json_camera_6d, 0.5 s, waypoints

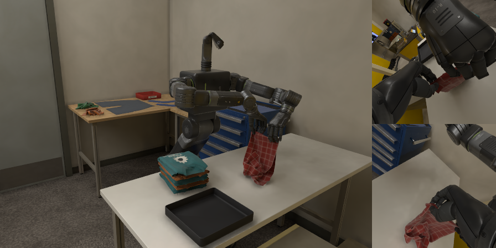R 361 46 1472, -2 96 29, 77 -17 61, 0, tips 17 47 121, 22 60 125, 4 58 124, -12 55 121, -28 57 110. L 435 75 1386, -1 96 29, 77 -17 61, 0, tips 17 -44 122, 20 -59 126, 4 -58 124, -13 -53 122, -28 -55 109. Base. Camera 1482, 2 -96 -29
{"right": {"position": [0.361, 0.046, 1.472], "rotation": [-0.634, -0.235, 0.737, 0.774, -0.171, 0.610], "gripper": 0.000, "thumb": [0.017, 0.047, 0.121], "index": [0.022, 0.060, 0.125], "middle": [0.004, 0.058, 0.124], "ring": [-0.012, 0.055, 0.121], "little": [-0.028, 0.057, 0.110]}, "left": {"position": [0.435, 0.075, 1.386], "rotation": [-0.636, -0.232, 0.736, 0.771, -0.173, 0.612], "gripper": 0.000, "thumb": [0.017, -0.044, 0.122], "index": [0.020, -0.059, 0.126], "middle": [0.004, -0.058, 0.124], "ring": [-0.013, -0.053, 0.122], "little": [-0.028, -0.055, 0.109]}, "base": [0.000, 0.000, 0.000]}

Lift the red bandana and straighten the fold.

{"right": {"position": [0.366, -0.018, 1.455], "rotation": [-0.612, -0.240, 0.753, 0.790, -0.165, 0.590], "gripper": 0.000, "thumb": [0.018, 0.060, 0.114], "index": [0.020, 0.047, 0.121], "middle": [0.004, 0.054, 0.122], "ring": [-0.012, 0.055, 0.122], "little": [-0.028, 0.056, 0.110]}, "left": {"position": [0.438, 0.012, 1.367], "rotation": [-0.615, -0.238, 0.752, 0.788, -0.168, 0.592], "gripper": 0.000, "thumb": [0.018, -0.062, 0.114], "index": [0.020, -0.042, 0.120], "middle": [0.004, -0.054, 0.122], "ring": [-0.013, -0.053, 0.122], "little": [-0.028, -0.055, 0.109]}, "base": [0.000, 0.000, 0.000]}
